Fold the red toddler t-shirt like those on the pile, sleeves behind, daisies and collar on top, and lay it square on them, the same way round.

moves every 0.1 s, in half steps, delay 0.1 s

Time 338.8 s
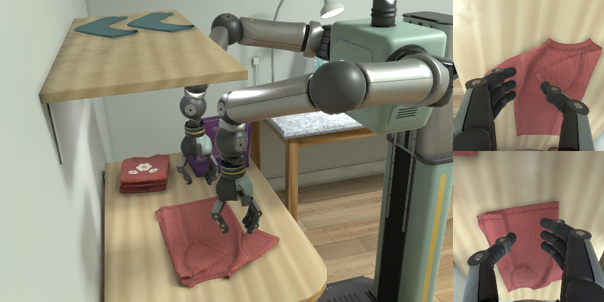C525 R470667556500600500597500523040t500470645i523528647m500528646r477528646e498566618 L495666490500600500402500478041t500530645i523471647m500471646r477472646e545566445

L502498501
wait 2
R507504505t500503500i500496500m500497500r500497500 L510504506500498500500t500496500i500504500m500502501r500503501
R512510507t500505500i500495500m500496500r500495500 L518510514t500495500i500506500m500504501r500504501
R517514507i500495500m500496500 L525512518i500505500r500505500
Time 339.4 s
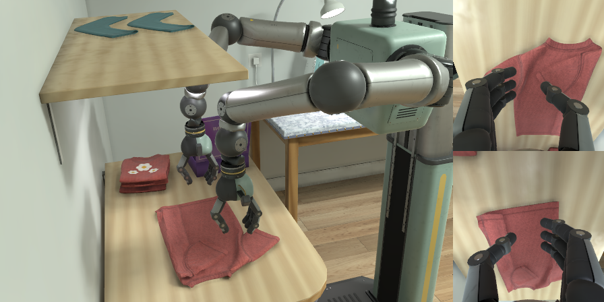C525 R470668556500600500597500522040t500471645i523528647m500528646r477528646e498566618 L496666490500600500403500478040t500529645i523472647m500472646r477472646e545566445

R521516506500498500500t500505500i500495500m500496500r500496500 L532516521t500498500i500501500m500501500r500501500
R523520507t500502500i500499500m500499500r500499500 L535520525500498500500t500495499i500503499m500503499r500503499
R522520509t500507498i500496499m500497499r500497499 L537520525t500499500i500501500m500502500r500502500
R524522509500498500500t500502500i500499500m500498500r500498500 L538520528502498501500
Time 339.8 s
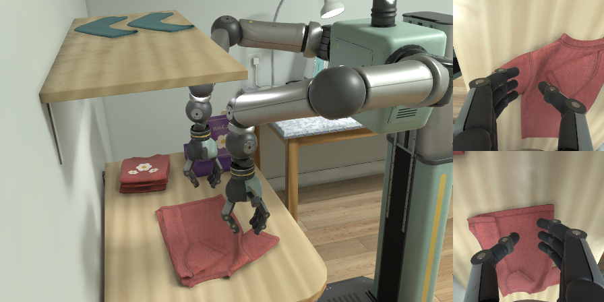C525 R474672557500600500597500523030t500476645i523522647m500523646r477523646e498568620 L502670495500600499403500477033t500525645i523476647m500475647r477475647e545568445

R526524510t500504499i500498499 L540524529m500501500
R525524508500498500500t500507498i500496499m500497500r500497500 L537524525500498500500
R523522507t500499501i500500501m500499501r500499501 L535522525
R520522508500498500500i500501501 L534522524
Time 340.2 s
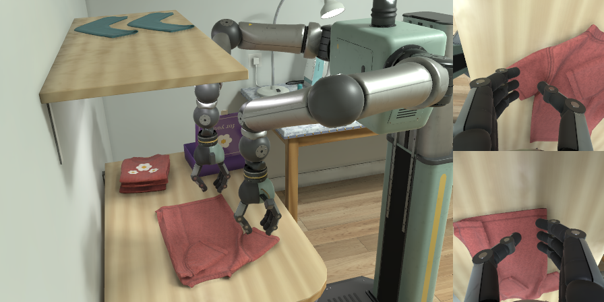C525 R479677559500600500597500525024t500480644i523520646m500521646r477521646e497571622 L510676501500600500403500475030t500524645i523477647m500477647r477477647e544572445

R519520507 L529520520
R513518505 L523520513500498500500
R509516504 L514518508
R506516502 L509516506e495508507
